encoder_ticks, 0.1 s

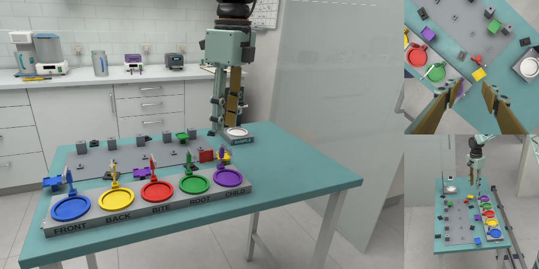R joints 58 32 98 1 51 -92, 447 -650 155, 1 1 -100, 55 -83 -1, 57. Torso joints 72. Base. Camera -153 -353 411, 85 -33 -41, -35 -94 2
2704,2417,3158,2059,2623,1002,57,72,0,0,2048

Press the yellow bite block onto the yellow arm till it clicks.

2695,2441,3140,2057,2614,807,57,72,0,0,2048
